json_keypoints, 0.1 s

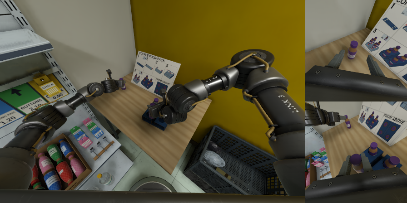R 514 11 177, 70 44 -56, 52 -85 -1, 29. L 792 274 137, 88 1 -48, 2 -100 1, 68. Base. Head 1 47. Camera 131 1 619, 68 1 -73, 2 -100 0
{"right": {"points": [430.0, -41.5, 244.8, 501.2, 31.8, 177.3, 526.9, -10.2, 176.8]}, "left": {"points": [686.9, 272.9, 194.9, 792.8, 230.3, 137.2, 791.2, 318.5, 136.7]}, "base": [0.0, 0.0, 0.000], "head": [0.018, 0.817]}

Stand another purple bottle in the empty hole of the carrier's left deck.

{"right": {"points": [427.7, -43.1, 242.5, 506.5, 17.6, 174.6, 516.9, 0.5, 174.4]}, "left": {"points": [710.0, 281.8, 205.1, 814.5, 240.6, 144.1, 811.9, 328.8, 143.9]}}
